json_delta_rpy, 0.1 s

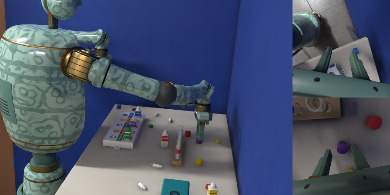R 586 -344 40, 0 0 -100, 60 80 0, 44. L 441 262 177, 0 1 -100, 99 12 0, 40. Base. Camera -622 -1439 731, 60 74 -31, 79 -62 5

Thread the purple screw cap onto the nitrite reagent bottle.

{"right": {"position": {"x": 0.4, "y": 0.2, "z": -6.3}}}
